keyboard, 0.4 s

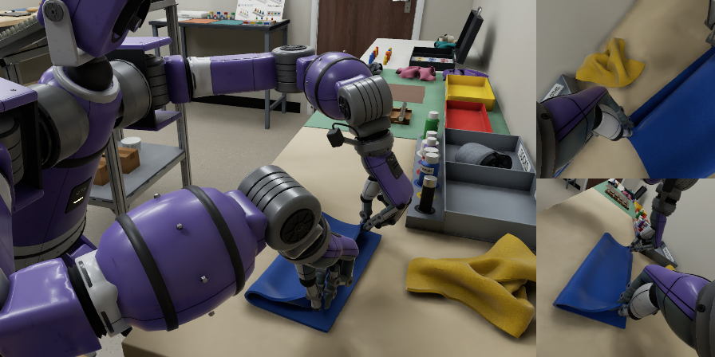R 74 421 472, 4 100 -3, 64 0 77, 0, tips 14 39 125, 23 51 125, 6 46 125, -10 43 56. L 182 420 666, -24 94 24, -79 -34 51, 0, tips 15 -41 125, 23 -48 125, 5 -48 125, -10 -43 56. Base. Camera 455, 0 45 89, 100 0 0

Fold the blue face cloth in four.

R> f1 s1 L> d3 f2 s1
